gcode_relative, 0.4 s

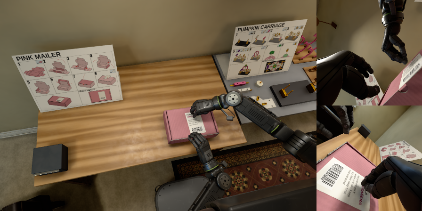R 471 -8 94, 3 26 -97, 11 96 26, 0, tips 11 39 101, 19 41 105, 3 41 105, -10 42 102, -23 43 92. L 356 37 123, 79 37 -50, -54 0 -84, 27, tips 13 -19 104, 18 -59 105, 3 -59 105, -10 -60 102, -23 -62 92. Base. Camera 176 286 925, 41 -14 -90, -20 -98 6

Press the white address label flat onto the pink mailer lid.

T1 G91 G1 X-28.9 Y0.5 Z-5.2 A0.0 B0.0 C0.0 S0.4
T1 M100 (index) 1.2 0.6 0.0
T2 G91 G1 X10.4 Y68.5 Z31.4 A0.0 B0.0 C0.0 S27.2
